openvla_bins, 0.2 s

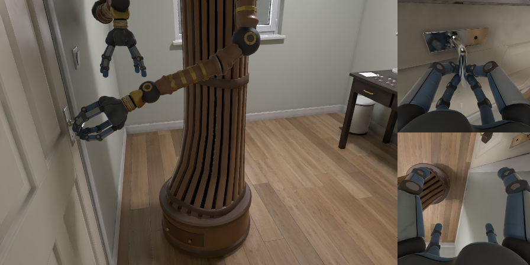R -334 -268 1270, -3 95 30, -92 -15 37, 195, tips 0 -110 179, 109 0 179, 0 109 179, -109 0 179. L -422 -8 1025, -85 50 -15, 2 32 95, 18, tips 0 18 177, 18 -1 177, 2 -20 177, -19 3 177. Camera 1460, -2 -89 -45

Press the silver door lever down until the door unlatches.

127 128 128 128 128 128 255 128 128 128 128 128 128 128 128 128 128 128 128 120 133 127 128 128 128 10 128 127 127 126 128 126 128 131 127 131 128 126
